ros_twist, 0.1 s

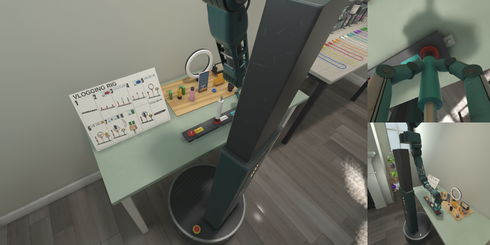R 99 -364 83, -2 2 -100, -96 -26 2, 19, tips 0 -17 152, 16 9 151, -15 9 152. Base. Camera -230 463 846, 46 -47 -76, -72 -70 0

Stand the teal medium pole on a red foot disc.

twist: {linear: {x: 0.000, y: 0.000, z: 0.000}, angular: {x: 0.02, y: -0.02, z: -1.99}}
gripper: {position: 0.004}
thumb: {thumb_x: 0.000, thumb_y: 0.000, thumb_z: 0.000}
index: {index_x: 0.000, index_y: 0.000, index_z: 0.000}
middle: {middle_x: 0.000, middle_y: 0.000, middle_z: 0.000}
cmd_vel: {linear: {x: 0.000, y: 0.000}, angular: {z: 0.00}}
